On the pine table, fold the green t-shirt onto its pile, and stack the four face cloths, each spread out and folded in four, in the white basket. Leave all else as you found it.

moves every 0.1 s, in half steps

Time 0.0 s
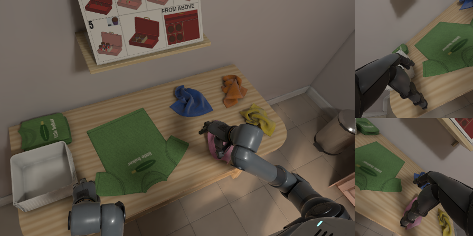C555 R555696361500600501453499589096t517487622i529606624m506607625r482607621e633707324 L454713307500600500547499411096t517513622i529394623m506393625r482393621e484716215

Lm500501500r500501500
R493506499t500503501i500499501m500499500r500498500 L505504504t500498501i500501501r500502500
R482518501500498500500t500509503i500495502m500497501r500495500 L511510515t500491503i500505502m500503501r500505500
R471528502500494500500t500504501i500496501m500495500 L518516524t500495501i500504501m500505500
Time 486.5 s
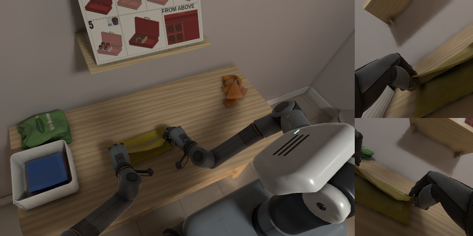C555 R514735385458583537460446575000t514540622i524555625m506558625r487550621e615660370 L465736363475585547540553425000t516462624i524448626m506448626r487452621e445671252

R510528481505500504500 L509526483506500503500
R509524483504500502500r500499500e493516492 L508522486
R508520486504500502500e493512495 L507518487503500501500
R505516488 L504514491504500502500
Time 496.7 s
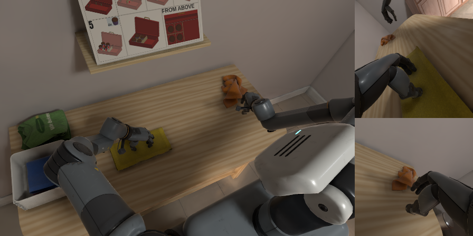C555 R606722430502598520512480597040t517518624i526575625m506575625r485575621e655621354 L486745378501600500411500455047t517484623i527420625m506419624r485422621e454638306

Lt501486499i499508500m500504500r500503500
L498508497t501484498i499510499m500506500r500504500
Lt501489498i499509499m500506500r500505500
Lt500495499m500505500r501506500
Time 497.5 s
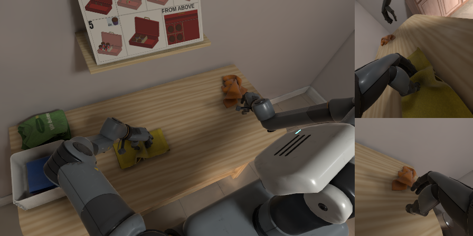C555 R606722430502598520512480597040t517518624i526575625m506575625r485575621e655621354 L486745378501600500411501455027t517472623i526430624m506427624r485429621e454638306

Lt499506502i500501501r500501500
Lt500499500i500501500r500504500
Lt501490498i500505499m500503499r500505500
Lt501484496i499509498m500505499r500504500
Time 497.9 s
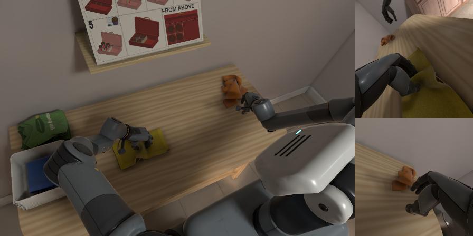C555 R606722430502598520512480597040t517518624i526575625m506575625r485575621e655621354 L486745378501600500411501455024t517471623i525432624m506429624r486433621e454638306

Lt501484496i499509498m500505499
Lt502481494i499512497m500506499r500502500
Lt502482493i499512496m500507498r500503500
Lt502485494i499512496m500507498r500504500
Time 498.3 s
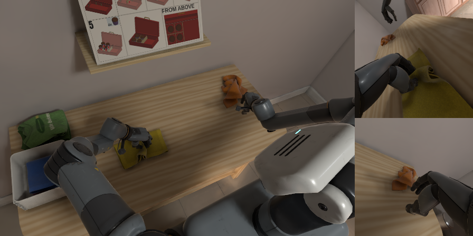C555 R606722430502598520512480597040t517518624i526575625m506575625r485575621e655621354 L486746378501600500411501455004t517457619i525437623m506435623r486435621e454638306

Lt503483492i499514495m500507498
Lt503482492i499515495m500507498r500503500
L498508497t503481491i499516495m500507498
Lt503479489i499518494m500508498r500502500
Lt503478489m500509498r500502500
Lt504477488i498519493m500509497r500503499
Lm500509497
Lt504476488m500510497r500503500
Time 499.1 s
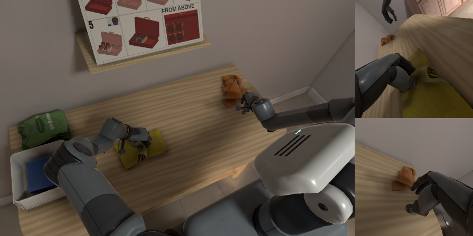C555 R606722430502598520512480597040t517518624i526575625m506575625r485575621e655621354 L486746378501600500411501455002t517456620i525439624m506437624r486441621e454638306

Li498520492r500502500
Lr500502500
Lt504475487m500510496
L496508498i498521492m500511496r500502500
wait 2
Lt504474486r500502499
Li498521491
Lm500511496
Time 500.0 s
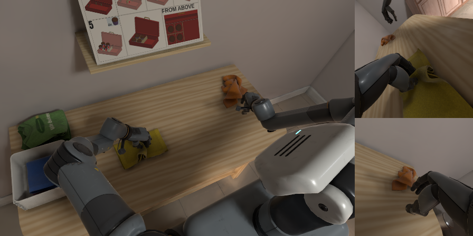C555 R606722430502598520512480597040t517518624i526575625m506575625r485575621e655621354 L486745378501600500411501455001t517456620i525439625m506438624r487444621e454638306

Lr500501500
L498500501500500500500i498522491
L499500498
L498498497499500503500r500501500
L498492497m500511495
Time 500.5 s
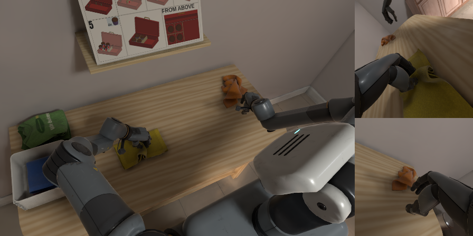C555 R606722430502598520512480597040t517518624i526575625m506575625r485575621e655621354 L485745378501600500411501455001t517456621i525439625m506438625r487444621e454637306

L499486498
L502480499t504473486r500501500
L500476500
L500476500
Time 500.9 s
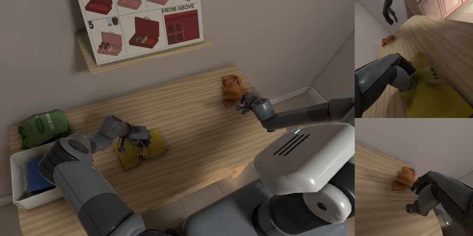C555 R606722430502598520512480597040t517518624i526575625m506575625r485575621e655621354 L485741377500600500411500455001t517456621i525439625m506438624r487445621e453634306

L500474500
L502474499498500501500m500512495
L500474500i498523490
L500472500
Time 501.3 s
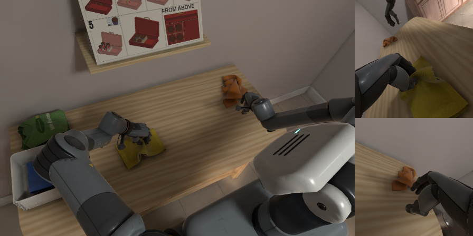C555 R606722430502598520512480597040t517518624i526575625m506575625r485575621e655621354 L485736377499600499411499455001t517456621i525439625m506438625r487445621e452629305

L499472498
L499470498
L499468498500498500500r500501500
L497466499
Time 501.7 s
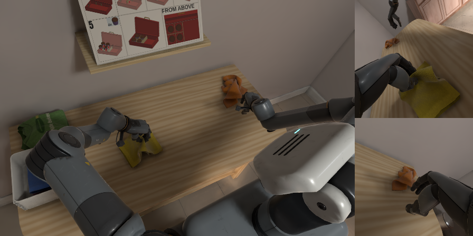C555 R606722430502598520512480597040t517518624i526575625m506575625r485575621e655621354 L485729377499600499411499454001t517456621i525439625m506438625r487445621e451623304

L496466498500498500500
L495466496500498500500
L495466496500496500500
L495466496
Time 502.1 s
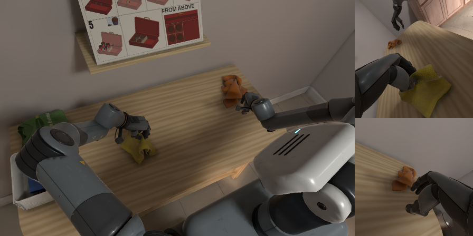C555 R606722430502598520512480597040t517518624i526575625m506575625r485575621e655621354 L484722377499600500412499452001t517456621i525439625m506438625r487445621e449617302

L496464498500496500500
L494466497500496500500
L494468497500494500500
L490468494500492500500t505473485
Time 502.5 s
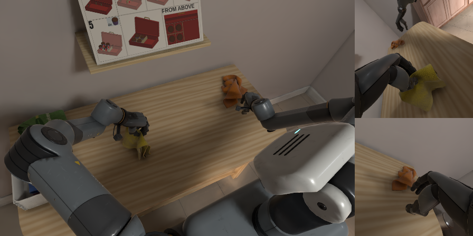C555 R606722430502598520512480597040t517518624i526575625m506575625r485575621e655621354 L483714376499600500414499449001t517456621i525439625m506438625r487445621e448612299

L486466492498492501500e489476476
L481464488500488500500
L476466486499484498500
L471466482499482498500
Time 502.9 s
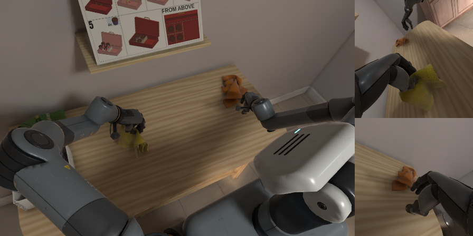C555 R606722430502598520512480597040t517518624i526575625m506575625r485575621e655621354 L479707374499600500419499441001t517456621i525439625m506438625r487445621e445606293

L466464480500480500500e481478454
L462464478500478500500e477486447
L457466476498476501500e477488444
L456468475498474501500e480490445
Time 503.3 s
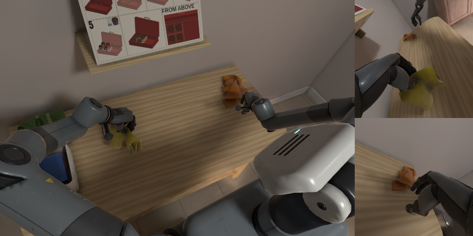C555 R606722430502598520512480597040t517518624i526575625m506575625r485575621e655621354 L471699369499600499430499429001t516456621i525439625m506438625r487445621e441602282

L456470475500474500500e482492444
L454474476500474500500e486492446
L454476476500474500500t506473485e488492447
L454478476500476500500e490496450
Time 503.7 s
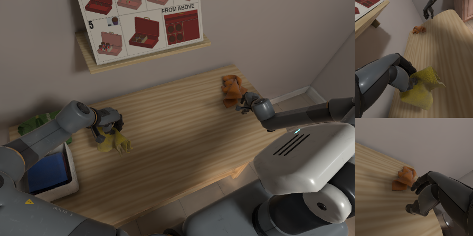C555 R606722430502598520512480597040t517518624i526575625m506575625r485575621e655621354 L461694364499600500445499416001t515456621i525440625m506438625r487445621e437601270

L457482476499476498500e493498456
L457486476497476499500e495498459
L454488476498478501500e496498461
L452488476498478501500e496500461
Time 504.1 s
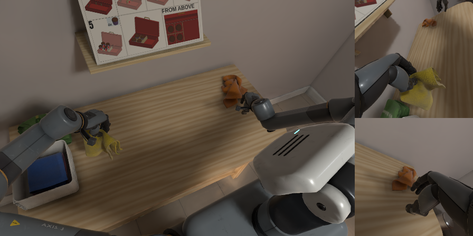C555 R606722430502598520512480597040t517518624i526575625m506575625r485575621e655621354 L451690358500600499461499408000t515456621i525440625m506438625r487445621e436600261

L451490475497476502500e496504461
L448490472495476503500e497506463
L446490473494476501500e498506464
L446490473496476500500e500504472
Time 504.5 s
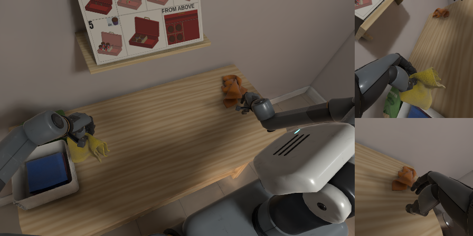C555 R606722430502598520512480597040t517518624i526575625m506575625r485575621e655621354 L440688353499600496478496403000t514456621i525441625m506438625r487445621e435602253

L447492475496476500500e502498476
L447494475494476501500
L449494476494478501500
L453496478496478500500
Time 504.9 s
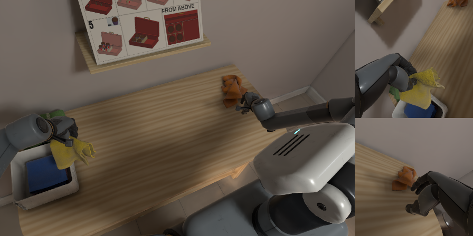C555 R606722430502598520512480597040t517518624i526575625m506575625r485575621e655621354 L429687347500600492495492400000t513456621i525441625m506438625r487445621e436601248

L454498480496478500500e500506484
L454498480496480500500
L456502479496480500500
L454502480496480500500t508472485
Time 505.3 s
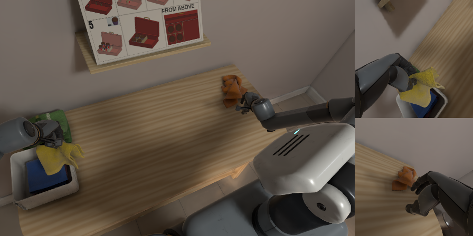C555 R606722430502598520512480597040t517518624i526575625m506575625r485575621e655621354 L419687343502599489511489401000t513456621i525441624m506438625r487445621e436602245

L454502480496480500500
L454502480496480500500m500513495
L457504481496480500500
L458506482496482500500r500501499
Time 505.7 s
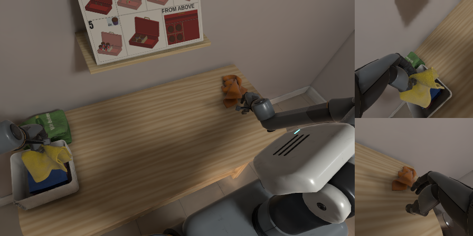C555 R606722430502598520512480597040t517518624i526575625m506575625r485575621e655621354 L409687338504599486526486404000t512456621i525442624m506438625r487445622e436602244

L462506485497482499500
L467506486497484499500
L473506488496488500500r500501500
L479506491496490500500
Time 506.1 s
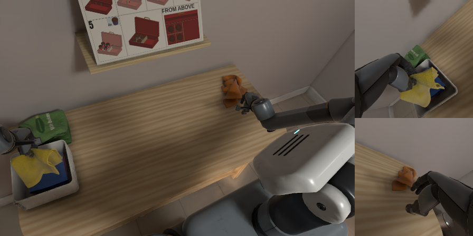C555 R606722430502598520512480597040t517518624i526575625m506575625r485575621e655621354 L402689335506599484536483408000t512456621i524442624m506438625r487445621e436603245

L485506494497492499500
L491508496496494498500
L495512496496496498500
L498514497495498498500
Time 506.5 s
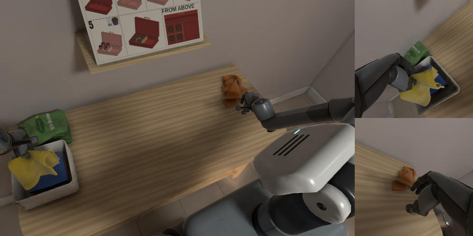C555 R606722430502598520512480597040t517518624i526575625m506575625r485575621e655621354 L400691334508598482541480411000t512456621i524442624m506438625r487445621e436603246

L500518496495498498500
L501518493495498498500
L501518493495498498500
L502518495496498498500
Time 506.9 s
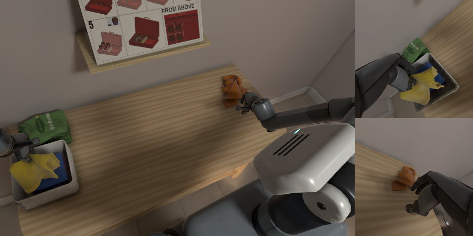C555 R606722430502598520512480597040t517518624i526575625m506575625r485575621e655621354 L400694333510597478542476412000t512456621i524442624m506438625r487445621e435604249

L500516496496498498500
L500514496496500498500
L501510497
hold
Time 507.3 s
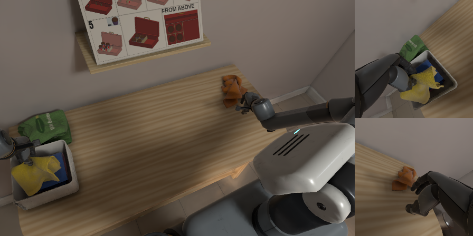C555 R606722430502598520512480597040t517518624i526575625m506575625r485575621e655621354 L400698332511596476541474413000t512456621i524442624m506438625r487445621e435605250

hold
hold
hold
hold
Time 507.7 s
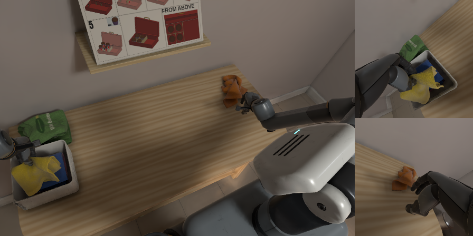C555 R606722430502598520512480597040t517518624i526575625m506575625r485575621e655621354 L400698332511596476541474413000t512456621i524442624m506438625r487445621e435605250

L502504499497498499500
L501508497
L502512499
L503514498499500498500
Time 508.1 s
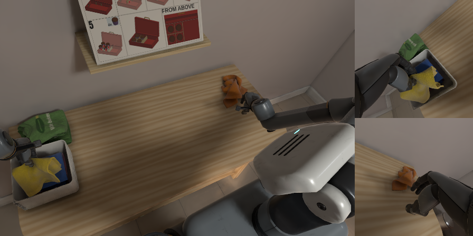C555 R606722430502598520512480597040t517518624i526575625m506575625r485575621e655621354 L400699331512596475542473414000t512456621i524442624m506438625r487445621e435605251

L503514498496500498500
L502514496
L503514494497500499500
L506514490495500498500
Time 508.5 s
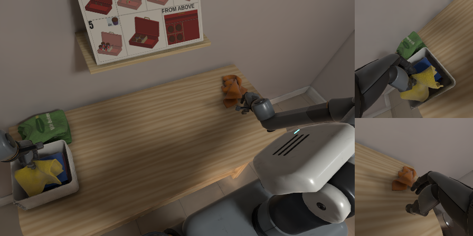C555 R606722430502598520512480597040t517518624i526575625m506575625r485575621e655621354 L401703330513595473542470414000t512456621i524443624m506438625r487445621e434606252

L506512490494500497500
L507510487494500497500
L507510487495500498500
L506510490495500498500
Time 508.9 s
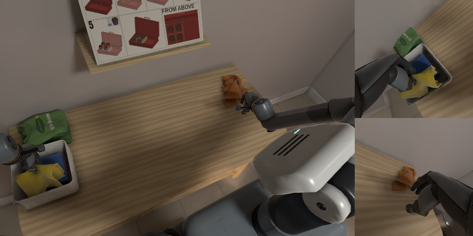C555 R606722430502598520512480597040t517518624i526575625m506575625r485575621e655621354 L402705328515594469541466416000t512456621i524443624m506438625r487445621e434606253

L505510493495500496500
L503512494495500496500
L501514497495500498500
L499514503495498498500
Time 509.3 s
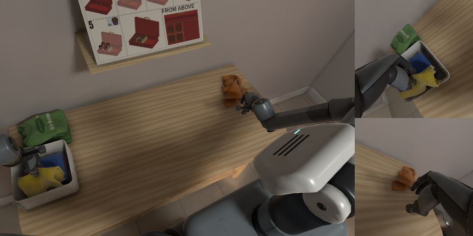C555 R606722430502598520512480597040t517518624i526575625m506575625r485575621e655621354 L403708326517592465540462417000t512456621i524443624m506438625r487446621e434607254

L498514505
L497512506497500499500
L495512507
L496512509499500498500
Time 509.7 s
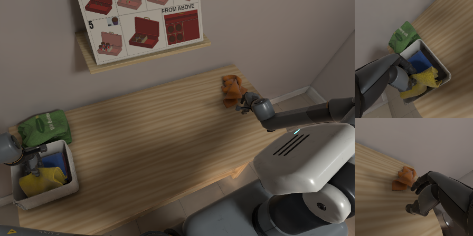C555 R606722430502598520512480597040t517518624i526575625m506575625r485575621e655621354 L402711328517591463540459418000t512457621i524443624m506438625r487446621e433609258

L494510510
L493508513
L494506515501500502500
L493506516504500502500
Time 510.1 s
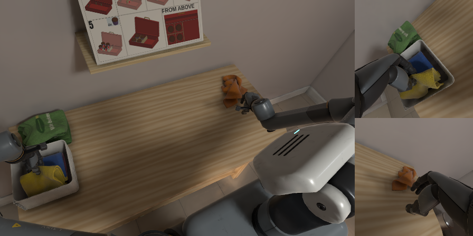C555 R606722430502598520512480597040t517518624i526575625m506575625r485575621e655621354 L401712330518591464540459418000t512457621i524443624m506438625r487446621e433611261

L491506517504500502500
L489506518504500502500
L490506519505500502500
L492508518505500502500
